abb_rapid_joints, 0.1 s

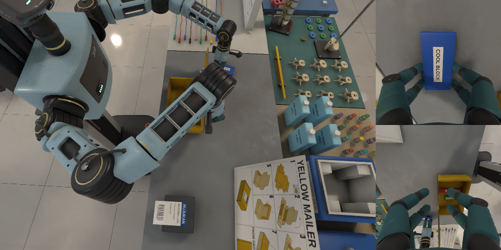R joints 122 39 -105 86 -60 92 49, 499 -163 252, -3 14 -99, -100 6 3, 32, tips 19 -24 131, 19 24 131, -19 24 131, -19 -24 131. L joints 92 28 -110 57 -78 75 -82, 604 230 15, 0 0 -100, -33 -94 0, 50, tips 18 32 131, 19 -34 131, -19 -34 131, -19 32 131. Torso joints 582. Base. Camera 446 -448 825, -1 40 -92, 100 0 -1
T_ROB_R: MoveAbsJ [121.5,39.2,-105.4,86.0,-59.7,92.0,49.0], vmax, fine, tool0;
T_ROB_R: g_MoveTo 31.9;
T_ROB_R: Set_thumb [18.7,-24.5,131.2];
T_ROB_R: Set_index [18.6,23.6,131.0];
T_ROB_R: Set_middle [-18.6,24.3,131.1];
T_ROB_R: Set_ring [-18.6,-24.0,131.2];
T_ROB_L: MoveAbsJ [92.0,28.0,-109.9,57.1,-77.9,74.7,-82.3], vmax, fine, tool0;
T_ROB_L: g_MoveTo 49.9;
T_ROB_L: Set_thumb [18.5,32.3,130.6];
T_ROB_L: Set_index [18.6,-33.8,130.7];
T_ROB_L: Set_middle [-18.6,-33.9,131.1];
T_ROB_L: Set_ring [-18.6,32.4,130.8];
Set_torso [582.3];
Set_base [0.0,0.0,0.0];

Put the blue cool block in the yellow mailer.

T_ROB_R: MoveAbsJ [121.6,39.3,-105.4,86.2,-59.7,92.0,49.1], vmax, fine, tool0;
T_ROB_R: g_MoveTo 31.8;
T_ROB_R: Set_thumb [18.7,-24.0,131.5];
T_ROB_R: Set_index [18.6,24.0,131.1];
T_ROB_R: Set_middle [-18.6,24.0,131.2];
T_ROB_R: Set_ring [-18.6,-24.4,131.3];
T_ROB_L: MoveAbsJ [98.1,34.2,-109.5,67.5,-77.9,78.5,-75.7], vmax, fine, tool0;
T_ROB_L: g_MoveTo 35.1;
T_ROB_L: Set_thumb [18.4,23.6,129.0];
T_ROB_L: Set_index [18.6,-19.5,128.0];
T_ROB_L: Set_middle [-18.6,-19.4,128.5];
T_ROB_L: Set_ring [-18.6,20.0,128.2];
